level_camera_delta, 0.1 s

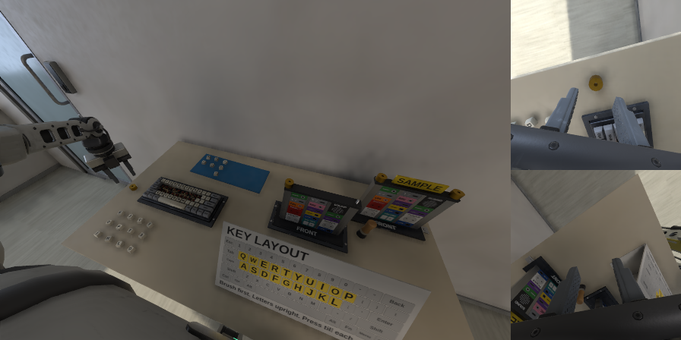R 443 293 40, 0 100 0, -64 0 -77, 44. L -501 476 444, 0 100 0, 73 0 68, 47. Base. Head 19 45. Camera 554, 0 71 71, 100 0 0

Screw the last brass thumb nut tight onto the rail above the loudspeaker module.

L500500500499500500500 B500500500
